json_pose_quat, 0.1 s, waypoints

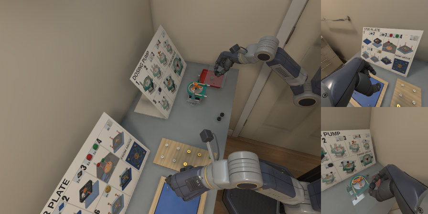R 481 -219 1003, 35 26 -90, 59 -81 0, 7, tips 15 31 124, 16 60 126, 6 45 63, -10 42 56, -22 41 51. L 497 284 1017, 37 -31 -88, -64 -77 0, 15, tips 15 -26 124, 15 -68 125, 6 -43 74, -10 -40 66, -21 -39 59. Base. Camera 422 451 1635, 30 -51 -81, -92 -38 -9
{"right": {"position": [0.481, -0.219, 1.003], "rotation": [0.071, -0.926, -0.303, -0.214], "gripper": 0.007, "thumb": [0.015, 0.031, 0.124], "index": [0.016, 0.060, 0.126], "middle": [0.006, 0.045, 0.063], "ring": [-0.010, 0.042, 0.056], "little": [-0.022, 0.041, 0.051]}, "left": {"position": [0.497, 0.284, 1.017], "rotation": [0.083, 0.911, -0.330, 0.234], "gripper": 0.015, "thumb": [0.015, -0.026, 0.124], "index": [0.015, -0.068, 0.125], "middle": [0.006, -0.043, 0.074], "ring": [-0.010, -0.040, 0.066], "little": [-0.021, -0.039, 0.059]}, "base": [0.000, 0.000, 0.000]}

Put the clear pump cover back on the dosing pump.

{"right": {"position": [0.544, -0.211, 0.992], "rotation": [0.071, -0.923, -0.313, -0.211], "gripper": 0.000, "thumb": [0.016, 0.043, 0.121], "index": [0.017, 0.049, 0.122], "ring": [-0.011, 0.043, 0.056], "little": [-0.021, 0.040, 0.052]}, "left": {"position": [0.497, 0.285, 1.018], "gripper": 0.014, "thumb": [0.015, -0.025, 0.124], "index": [0.015, -0.067, 0.125], "little": [-0.022, -0.039, 0.059]}}
